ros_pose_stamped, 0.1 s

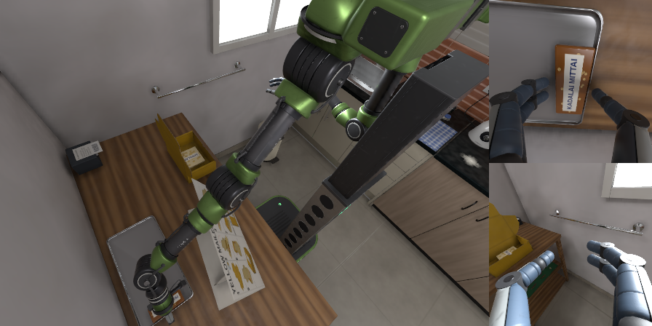R 491 -93 1127, 77 56 -31, 59 -81 0, 50, tips 0 -34 145, 12 33 147, -12 33 146. L -44 782 868, 0 10 -99, -100 3 0, 64, tips 0 41 146, 12 -40 147, -12 -41 147. Base. Camera -188 662 1834, 42 -41 -81, -58 -81 11
right_pose: {position: {x: 0.4913, y: -0.0927, z: 1.1265}, orientation: {x: -0.769, y: -0.251, z: -0.560, w: 0.181}}
right_gripper: {position: 0.0497}
right_thumb: {thumb_x: 0.0000, thumb_y: -0.0340, thumb_z: 0.1454}
right_index: {index_x: 0.0115, index_y: 0.0327, index_z: 0.1468}
right_middle: {middle_x: -0.0115, middle_y: 0.0328, middle_z: 0.1463}
left_pose: {position: {x: -0.0444, y: 0.7824, z: 0.8681}, orientation: {x: -0.697, y: 0.715, z: 0.035, w: 0.036}}
left_gripper: {position: 0.0642}
left_thumb: {thumb_x: 0.0000, thumb_y: 0.0411, thumb_z: 0.1457}
left_index: {index_x: 0.0115, index_y: -0.0397, index_z: 0.1466}
left_middle: {middle_x: -0.0115, middle_y: -0.0407, middle_z: 0.1468}
base: {forward: 0.0000, left: 0.0000, turn_left: 0.000}

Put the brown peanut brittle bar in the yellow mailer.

right_pose: {position: {x: 0.4916, y: -0.0930, z: 1.1262}, orientation: {x: -0.769, y: -0.250, z: -0.560, w: 0.182}}
right_thumb: {thumb_x: 0.0000, thumb_y: -0.0341, thumb_z: 0.1454}
right_index: {index_x: 0.0115, index_y: 0.0330, index_z: 0.1468}
left_pose: {position: {x: -0.0302, y: 0.7825, z: 0.8687}, orientation: {x: -0.697, y: 0.715, z: 0.035, w: 0.037}}
left_thumb: {thumb_x: 0.0000, thumb_y: 0.0412, thumb_z: 0.1456}
left_index: {index_x: 0.0115, index_y: -0.0398, index_z: 0.1465}
left_middle: {middle_x: -0.0115, middle_y: -0.0404, middle_z: 0.1468}
